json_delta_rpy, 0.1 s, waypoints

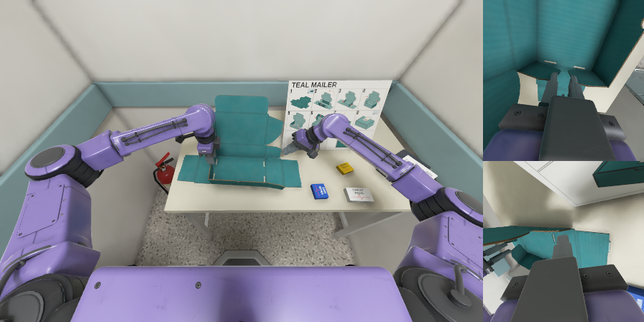R 553 -194 65, 13 55 -82, -5 -83 -56, 0. L 506 121 81, 2 0 -100, -100 6 -2, 24. Base. Head 0 55. Camera 116 -1 611, 58 0 -82, 0 -100 0

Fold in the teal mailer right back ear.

{"right": {"position": {"x": 36.8, "y": 2.6, "z": 6.2}, "rotation": {"roll": 3.0, "pitch": 1.1, "yaw": 0.9}}, "left": {"position": {"x": 1.0, "y": 1.9, "z": -17.8}, "rotation": {"roll": 0.1, "pitch": 1.1, "yaw": 0.1}, "grip": 0.31}, "base": {"forward": 0.1, "left": 0.0, "turn_left": 0.0}, "head": {"pan": 0.4, "tilt": -0.1}}
